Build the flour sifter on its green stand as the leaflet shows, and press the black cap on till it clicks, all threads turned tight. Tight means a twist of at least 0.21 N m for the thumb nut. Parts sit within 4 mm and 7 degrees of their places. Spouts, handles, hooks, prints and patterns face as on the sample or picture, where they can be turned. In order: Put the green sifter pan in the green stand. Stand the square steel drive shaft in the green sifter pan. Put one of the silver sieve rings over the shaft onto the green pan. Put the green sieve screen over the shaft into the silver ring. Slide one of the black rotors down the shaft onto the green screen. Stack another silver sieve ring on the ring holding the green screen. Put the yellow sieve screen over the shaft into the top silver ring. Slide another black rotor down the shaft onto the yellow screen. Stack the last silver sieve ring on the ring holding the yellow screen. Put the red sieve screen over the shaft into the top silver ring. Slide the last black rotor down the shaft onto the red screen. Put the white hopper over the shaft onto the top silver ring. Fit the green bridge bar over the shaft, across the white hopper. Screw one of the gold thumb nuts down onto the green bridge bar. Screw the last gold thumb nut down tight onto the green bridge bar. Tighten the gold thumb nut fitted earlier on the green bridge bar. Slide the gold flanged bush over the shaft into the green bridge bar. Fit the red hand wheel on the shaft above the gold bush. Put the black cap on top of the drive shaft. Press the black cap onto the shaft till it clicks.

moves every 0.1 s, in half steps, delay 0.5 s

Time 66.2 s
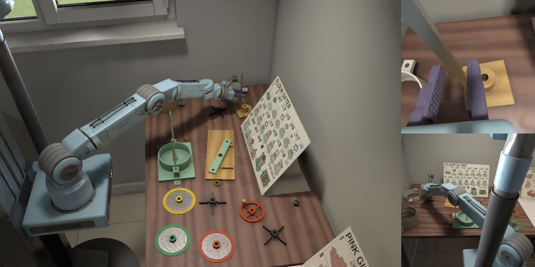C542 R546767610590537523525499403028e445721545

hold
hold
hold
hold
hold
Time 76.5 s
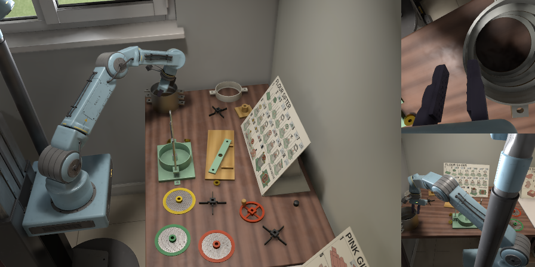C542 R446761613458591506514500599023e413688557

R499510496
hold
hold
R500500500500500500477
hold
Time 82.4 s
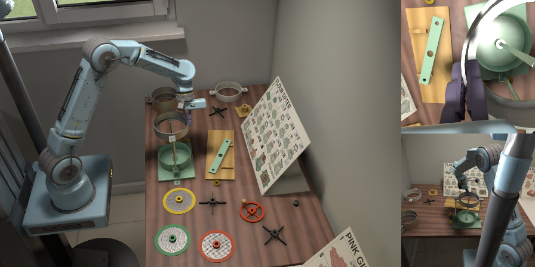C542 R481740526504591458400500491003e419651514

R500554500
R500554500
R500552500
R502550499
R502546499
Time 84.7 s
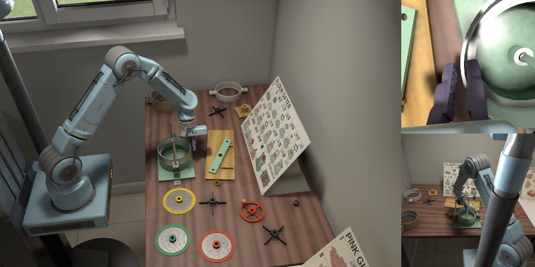C542 R481773526505590458400501491013e431665524

R489410438497514499500
R486404428496516501500
R484414420494516502500
R482426407494520502500
R478450393494524502500
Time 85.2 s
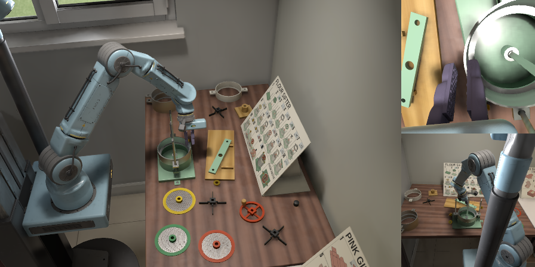C542 R480759523504590457400501493017e424656517

R476486387494524502500e486482464
R479524387494524502500e506496477
R479550394494524502500
R480566399494522502500
R482570402494520502500
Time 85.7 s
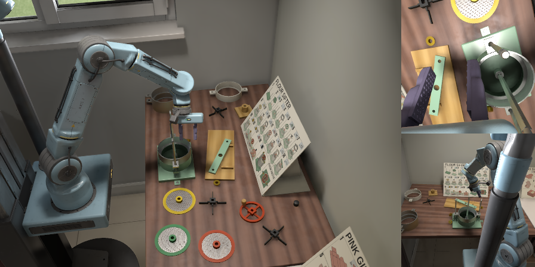C542 R475736500496588453400501510040e414644501

R481574400495520503500
R482574402497522502500
R480574403496522501500
R479572402494520502500
R482568414495518503500
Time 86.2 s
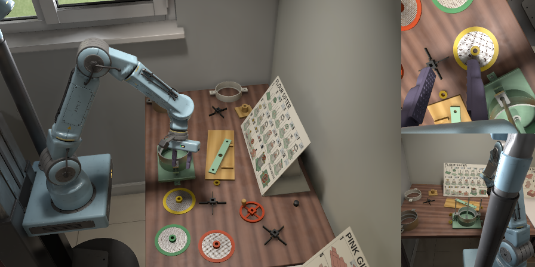C542 R469746470484586451405500532040e421646496

R485564429497516502500
R492556451497510499500
R496542476499504498500
R498524494
R500510500500500500500
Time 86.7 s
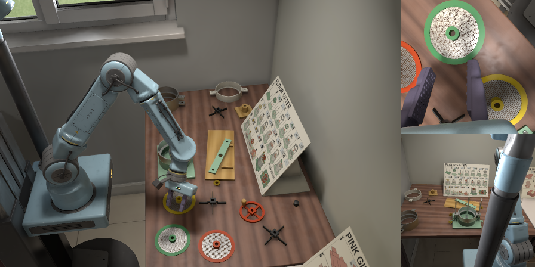C542 R464767443471583452414499550040e440658489

hold
hold
hold
R500512500
R501526497
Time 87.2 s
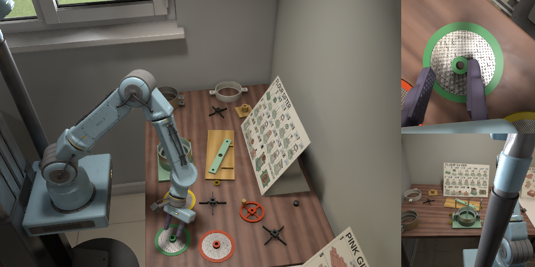C542 R462778434468582453417500556040e448666486

R502536499
R502538499
R502530499
R502522499
R502510499
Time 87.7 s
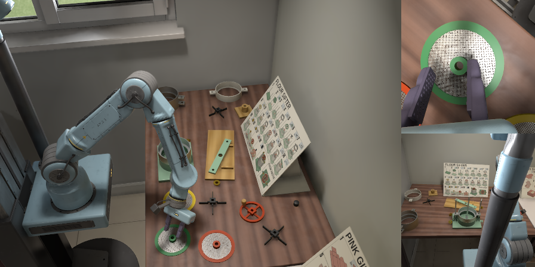C542 R462781434468582453417500556040e450668486

hold
hold
R500500500500500500460
hold
hold
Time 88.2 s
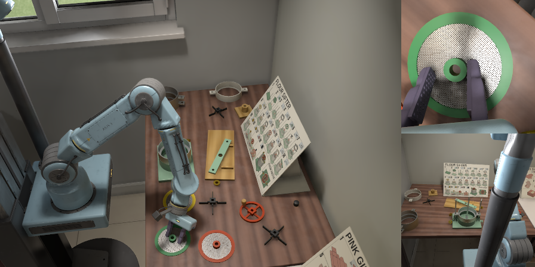C542 R462788434468582453417500556040e455674486

hold
hold
hold
hold
hold
R500486500
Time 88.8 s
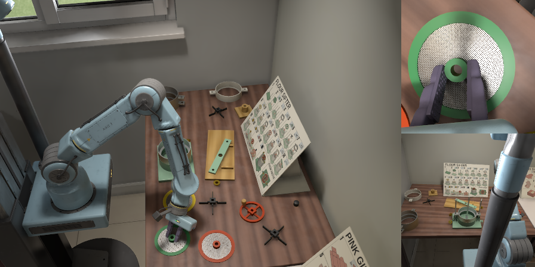C542 R462788434468582453417500556025e455674486

R501468502e483476506
R501442509500502500500
R500416519
R498396534500506500500
R499392550500508500500
R501388557499510503500
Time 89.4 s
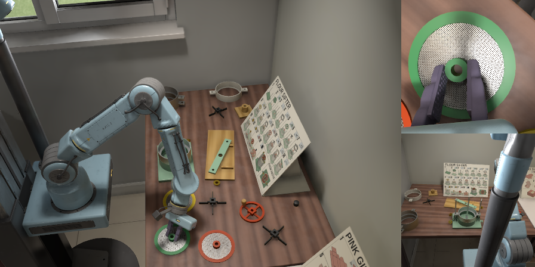C542 R462785434468582453417500556024e453671487

R500386559499510503500
R500388562500510500500
R499392568500510500500
R500402581501514502500
R503416593499516503500
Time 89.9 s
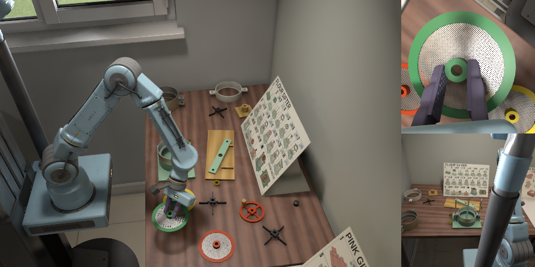C542 R462757445465582455420500561024e434653489

R502438606499516503500
R501456619500518500500
R501476626500520500500
R501492630501522502500e508520549
R502500632501522502500e514524555
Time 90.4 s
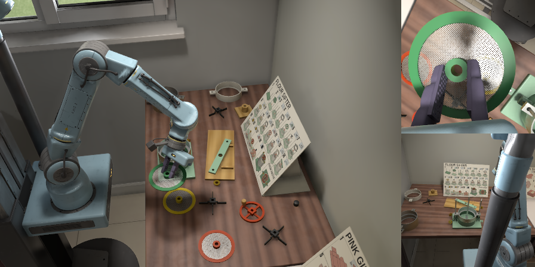C542 R462730465460582459428500569024e416642492

R501502633500522500500
R500502629500520500500
R501504616501518502500
R502512592501516502500
R501520564500512500500
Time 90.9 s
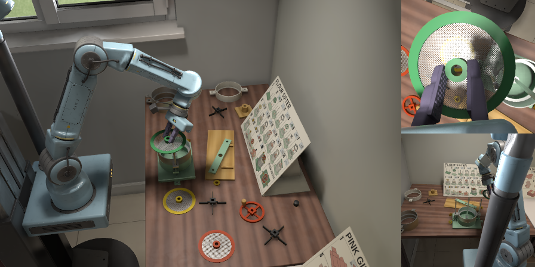C542 R463723499453582467442500582024e415645503

R501528538
R500528514500502500500
R501518502
hold
hold
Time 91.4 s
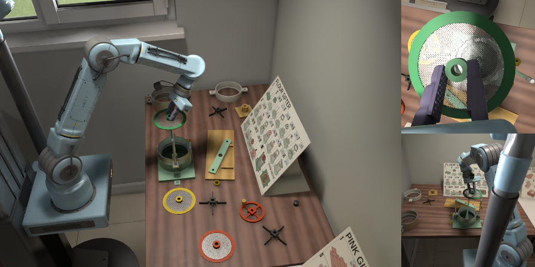C542 R463725527448582475455500590024e419651514

hold
R501506497
R501514497
R501518497
R500518500
R500518500
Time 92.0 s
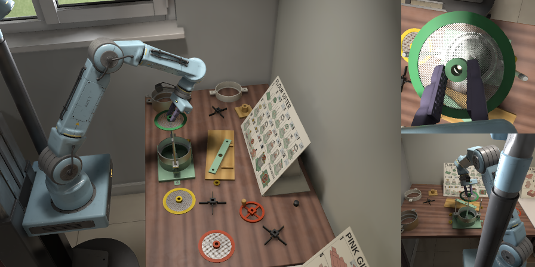C542 R463729529448582475456500590024e421653516

R500524500
R500540500
R500556500e511522521
R500566500e516526525
R498570501e520528523
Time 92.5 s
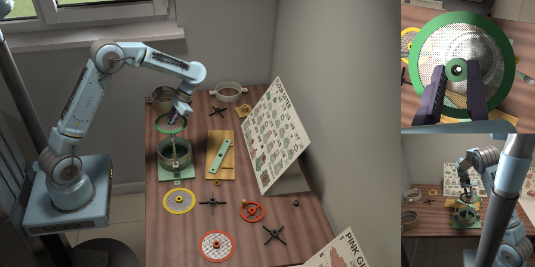C542 R463734528448582475456500590024e422654517

R500574500e521532522
R500574500e524534522
R502572499e524536522
R502570499
R500562500
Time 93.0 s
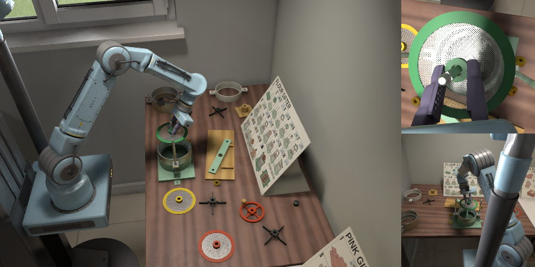C542 R463749529448582475456500590024e426660522

R498548501
R500532500
R500520500
hold
hold
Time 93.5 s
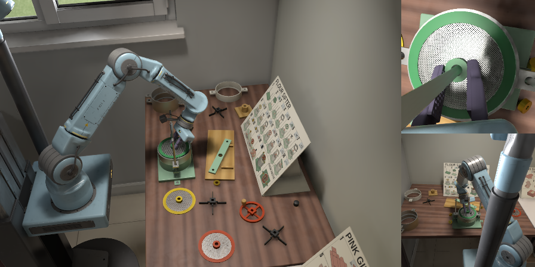C542 R463768528448582475456500590024e433670528

hold
R501500502500500500511
hold
R500500500
hold
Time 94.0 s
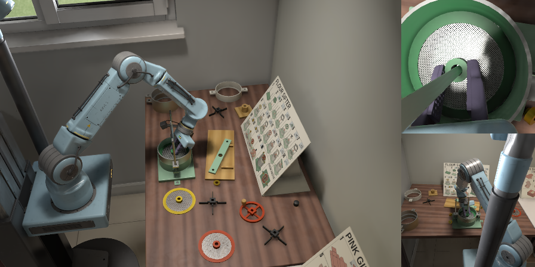C542 R463773528448582475456500590024e434673529

R500494500
R499486503
R498466504
R498442501
R500418500
R500396500
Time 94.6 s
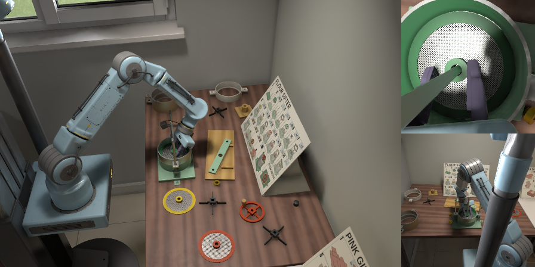C542 R463773529448582475456500590035e434673529

R500382500
R500378500e460450468
R504388495e467460471
R508400487501502502500
R521430470501508502500
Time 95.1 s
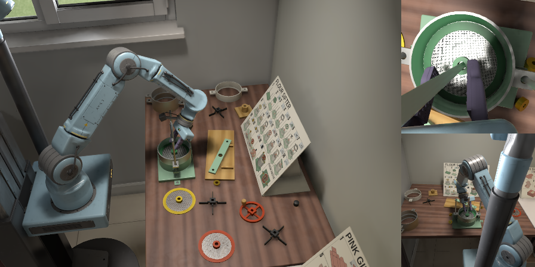C542 R463758529448582475456500590035e428663523

R533466455500512500500
R545498440498516501500
R555524424500518500500
R560546416500520500500
R558560420500520500500
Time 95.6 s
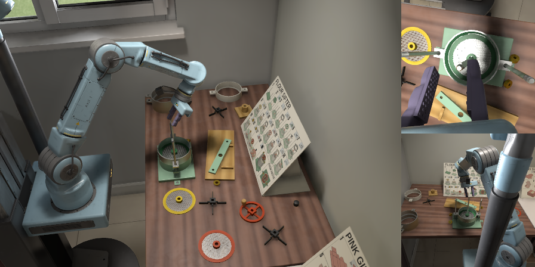C542 R464728527448582477458499591035e421653514

R555570424500520500500
R553578427500518500500e566554484
R550580430500518500500e565560482
R549582432500518500500
R551582428499518498500
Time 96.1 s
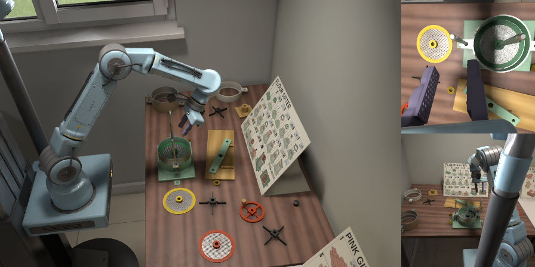C542 R478732508445582485473499596035e434659507

R551582431499518498500
R545578437499516498500
R537572450500512500500
R524560468500508500500
R512542485
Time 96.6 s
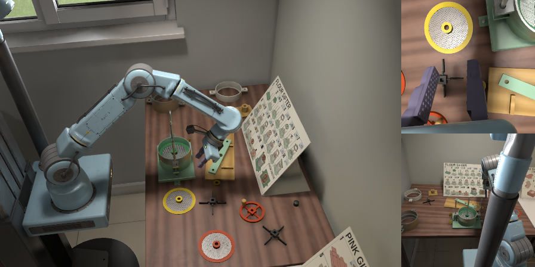C542 R492754488442582495491499600035e453676500

R502524496
hold
hold
hold
hold
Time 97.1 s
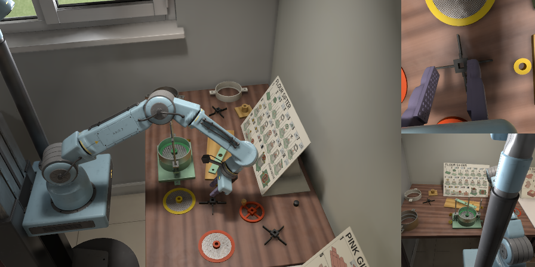C542 R502773474442582502502500600035e464692492

R500514500500502500500
R499528498
R501536497
R501538497
R501530497
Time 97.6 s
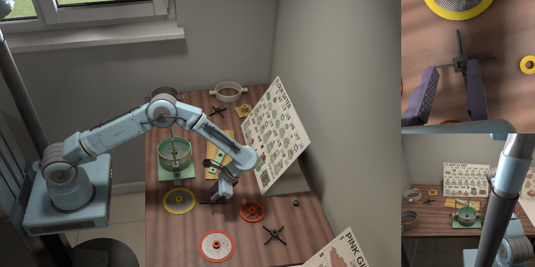C542 R502775474442582502502500600035e464692492

R499522496e503514505
R501510497
hold
hold
R500500500500500500465
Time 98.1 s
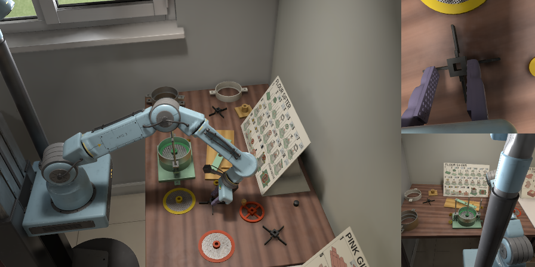C542 R502784474442582502503500600035e466698491

hold
hold
hold
hold
hold
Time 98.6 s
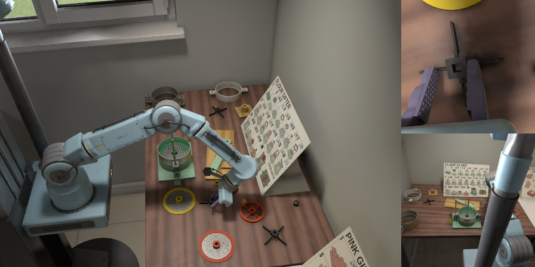C542 R503785473442582502503500600035e467699492

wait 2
R500486500
R498468501
R494440509500504500500
R488416518500506500500
R479400533500510500500
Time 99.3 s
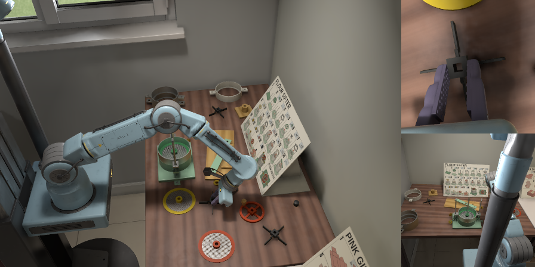C542 R503785473442582502503500600021e467699492

R468392547500516500500
R464392554500518500500e444420524
R464390554500520500500e441426524
R463392557501520502500
R462394558501520502500
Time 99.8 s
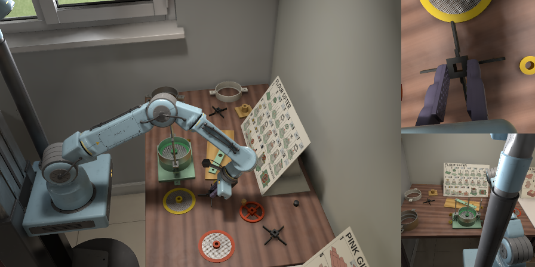C542 R500770476443582504507500600021e460685493

R456402569501524502500
R450412580501526502500
R443434589500530500500
R437452598500534500500e421452537
R437472598501534502500e424462540
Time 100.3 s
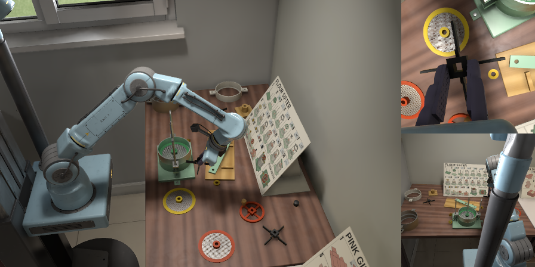C542 R490740491445582514525500597021e444664499

R443490589501530502500
R458516568500524500500
R472534545500516500500
R486540523500508500500
R495534508
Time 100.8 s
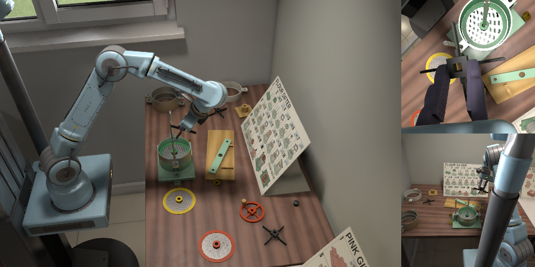C542 R475721515451582529551499586021e423650507

R500518500
hold
hold
hold
R499506498
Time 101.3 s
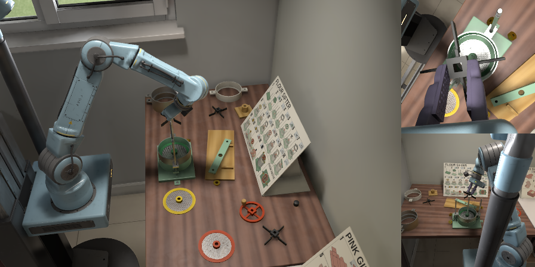C542 R467728528456582537564499577021e417649513

R499512496502498499500
R501516497
R500518500
R498518501
R500516500500498500500
R500512500500488500500
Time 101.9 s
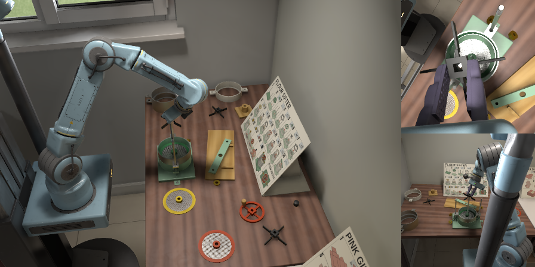C542 R467730528456582537564499577021e418650513

R498506501500474500500
R494504502500460500500
R494502502500450500500
R494502502500448500500e512514511
R494502502500448500500
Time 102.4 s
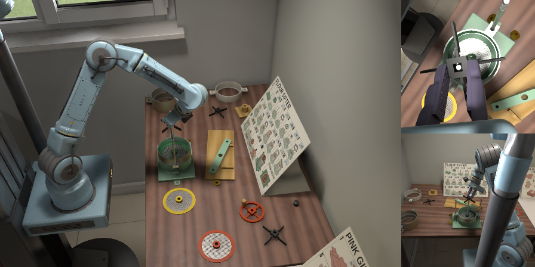C542 R467735528456582537562498579021e420652514

R495502503500446500500
R496502501498446501500
R497504499498450501500
R498504501500458500500
R498506501500476500500
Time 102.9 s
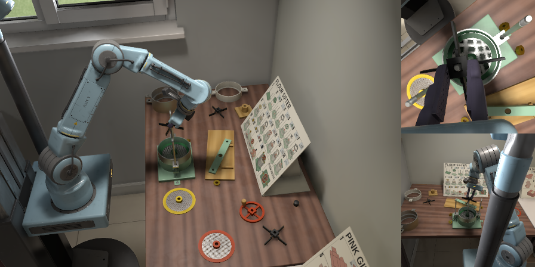C542 R465735528445582516525498597021e423654516

R500510500500496500500
R502518499500514500500
R503528501500522500500
R501546502500516500500
R500560500
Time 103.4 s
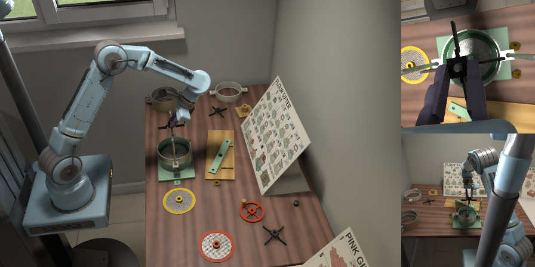C542 R464736529443582489480499598021e424656518

R500566500e519530526
R500568500
R500570500
R502570499
R500558500
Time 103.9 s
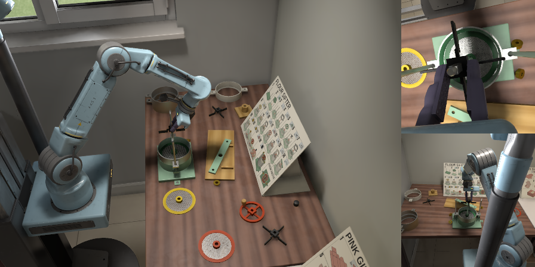C542 R465745529442581495490499599021e428660520

R500546500
R500530500
R500518500
hold
hold
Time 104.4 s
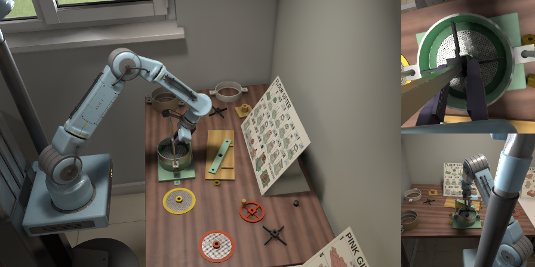C542 R465764529442581495490499599021e434670526

R500500500502500499510
hold
R500500500500500500500
hold
R500498500
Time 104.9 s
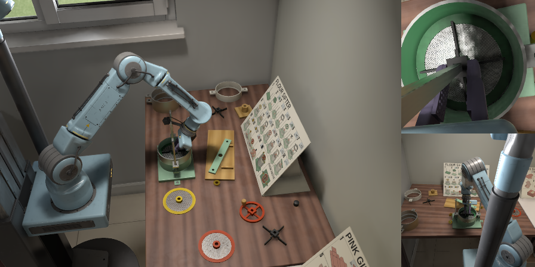C542 R465770529442582495490499599021e435672527

R499490503
R501476504
R499452503
R500428500e471462485
R500402500e463452476
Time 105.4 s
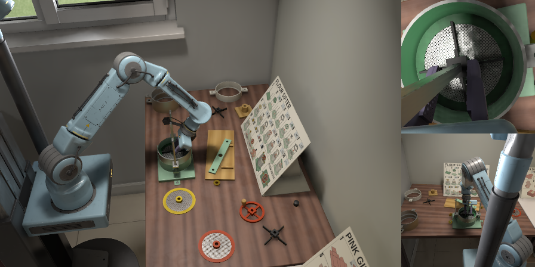C542 R465770529443582495490499599031e435672527

R499386503e462448467
R499380503e463448465
R497386507500500500493e465456468
R494410523500502500500
R489436545499504498500
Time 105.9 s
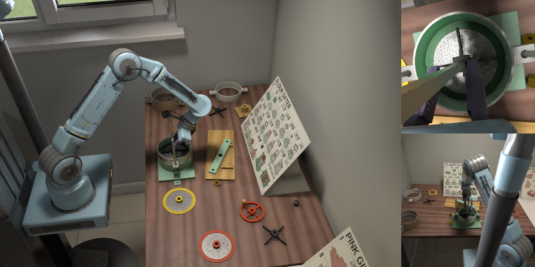C542 R465756529443582495490499600031e429663523

R484470575501506497500
R478498595501506494500
R474522610501508494500
R474534617500510493500
R474546615500510493500e484536567
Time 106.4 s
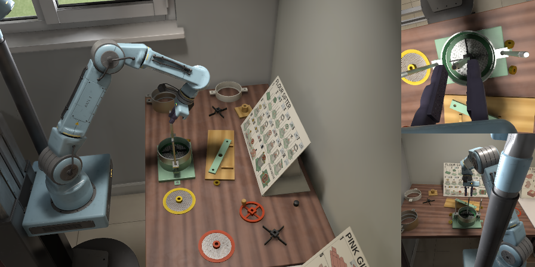C542 R464728533444582496492499600024e420653516

R475554612500510493500e484544570
R476562606501510494500e486548566
R478566602501508494500
R478568602500508493500
R476568602500510493500
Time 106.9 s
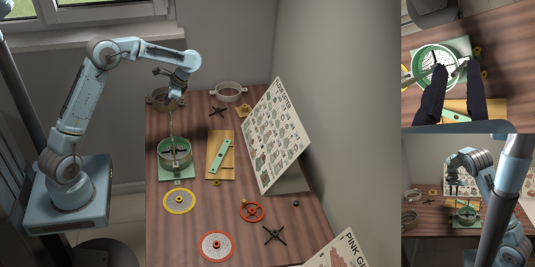C542 R458730561448585500499499600024e415659530

R477570603500510493500
R481568599500508493500
R482566583499508496500
R486558564499506496500
R493546538501504497500
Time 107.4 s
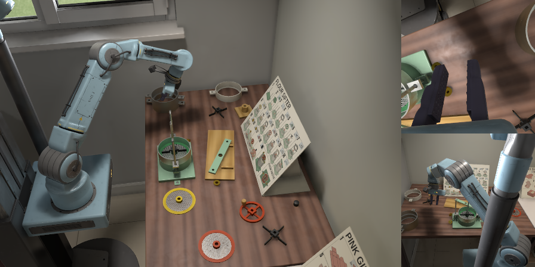C542 R451748590453588504507500600024e412674548

R498534516
R501520502
hold
hold
hold
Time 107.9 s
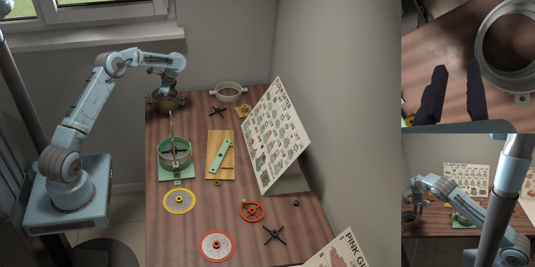C542 R446765613458590505513500599024e411691559

R500512500500502500500e493508507
R498526501
R497538499500502500500
R499538498
R498530497
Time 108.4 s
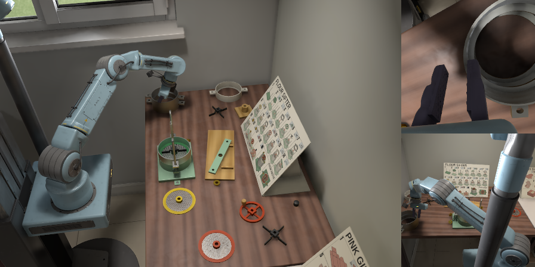C542 R446768613458590506514500599024e412692560

R498522497
R501510497
hold
hold
R500500500500500500476
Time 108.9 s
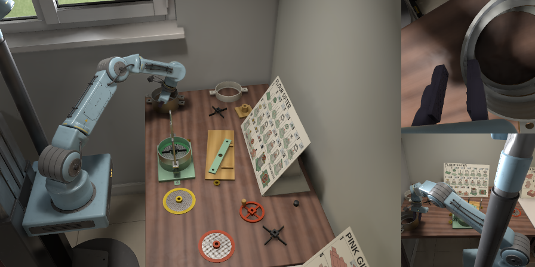C542 R446777613458590507515500599024e411696562

hold
hold
hold
hold
hold
